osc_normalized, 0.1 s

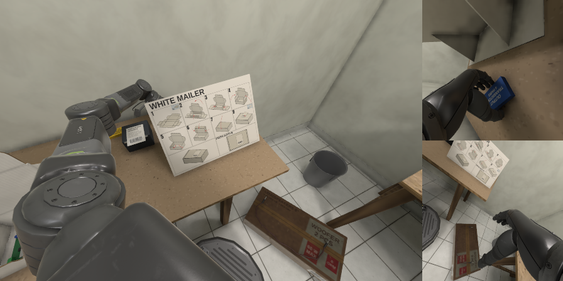R 336 -332 982, 4 6 -100, 57 82 8, 96, tips 15 -12 123, 21 106 124, 4 107 125, -12 107 122, -28 104 102. L 478 581 796, 34 7 -94, -20 98 0, 66, tips 15 -5 124, 21 -86 125, 4 -86 125, -12 -87 122, -28 -88 109. Base. Head 35 46. Camera 92 47 1340, 51 40 -76, 58 -81 -4

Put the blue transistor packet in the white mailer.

[0.000, 0.000, 0.000, 0.000, 0.000, 0.000, -1.00, 0.000, 0.000, 0.000, 0.000, 0.000, 0.000, 0.000, 0.000, 0.000, 0.000, 0.000, 0.000, 0.000, 0.000, 0.000, 0.000, 0.000, 0.000, 0.000, 0.000, 0.000, -0.17, 0.000, -0.008, 0.000, -0.001, 0.013, 0.000, 0.000, 0.010, -0.001, 0.000, 0.010, 0.000, 0.000, 0.012, 0.001, 0.000, 0.000, 0.000, 0.000, 0.000]
